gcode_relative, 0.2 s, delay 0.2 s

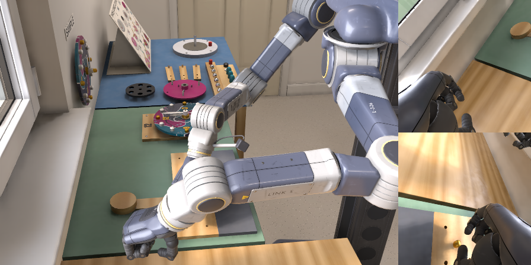R 409 257 22, 0 -1 -100, 35 94 -1, 10, tips 17 29 106, 18 65 108, 6 43 74, -10 40 66, -22 39 60. L 476 513 142, 0 0 -100, -95 30 0, 12, tips 17 -28 106, 17 -66 108, 6 -43 74, -10 -40 66, -21 -39 59. Base. Camera 358 1080 760, 4 -85 -52, -100 -5 -1

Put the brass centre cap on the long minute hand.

T1 G91 G1 X-0.8 Y-0.8 Z-7.3 A0.2 B-0.2 C0.0 S6.4
T1 M100 (thumb) 0.0 1.2 -0.9
T1 M100 (index) 0.0 -1.5 -0.5
T1 M100 (little) 0.8 0.0 -1.1
T2 G91 G1 X0.0 Y0.0 Z0.0 A0.0 B0.0 C0.0 S12.3
